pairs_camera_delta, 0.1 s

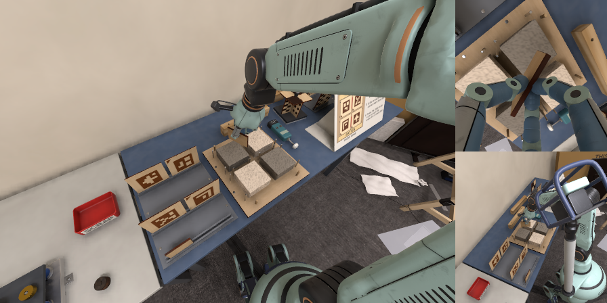R 38 -66 551, -17 37 91, 54 -74 40, 2, tips 0 -12 147, 5 5 146, -6 5 145. Base. Head -12 53. Camera 627, 0 -61 -79

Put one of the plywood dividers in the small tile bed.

position x=+16 y=-20 z=+27 rotation rx=-2.0 ry=+3.5 rz=+8.7 grip=-2 thumb thumb_x=+0 thumb_y=+14 thumb_z=-8 index index_x=-13 index_y=-10 index_z=-10 middle middle_x=+13 middle_y=-9 middle_z=-9 | head pan=-0.2 tilt=+0.0
